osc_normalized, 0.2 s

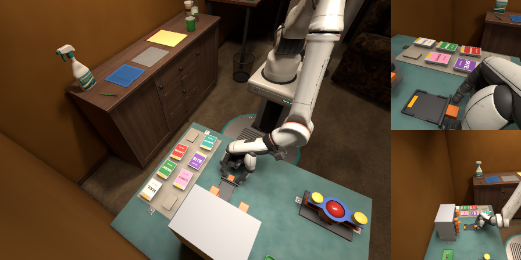R 629 80 18, 50 5 -86, 10 -100 0, 21, tips 21 37 176, 21 96 178, 10 61 98, -14 58 87, -31 57 78. Base. Camera 939 200 719, -46 -43 -78, -61 79 -7

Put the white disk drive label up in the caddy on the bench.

[0.001, -0.006, 0.062, 0.000, 0.000, 0.000, 0.52, 0.001, -0.058, 0.000, 0.000, 0.062, 0.001, -0.003, 0.013, 0.006, 0.003, -0.004, 0.021, 0.003, -0.005, 0.028, 0.000, 0.000, 0.000]
